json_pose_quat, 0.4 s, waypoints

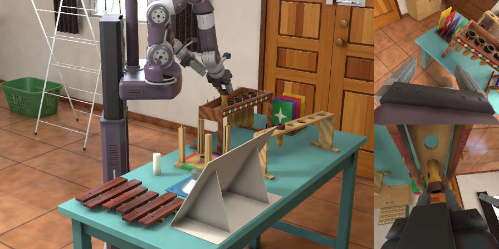R 337 -56 261, 33 56 -76, -86 51 0, 38. L 266 297 259, 75 -10 -65, -9 -99 4, 94. Base. Camera 72 -2467 926, 4 95 -32, 100 -4 0
{"right": {"position": [0.337, -0.056, 0.261], "rotation": [0.303, -0.465, 0.813, 0.174], "gripper": 0.038}, "left": {"position": [0.266, 0.297, 0.259], "rotation": [0.038, 0.908, -0.034, 0.416], "gripper": 0.094}, "base": [0.000, 0.000, 0.000]}

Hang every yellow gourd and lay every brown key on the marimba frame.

{"right": {"position": [0.336, -0.056, 0.209], "rotation": [0.304, -0.465, 0.814, 0.172], "gripper": 0.029}, "left": {"rotation": [0.038, 0.908, -0.034, 0.417]}}
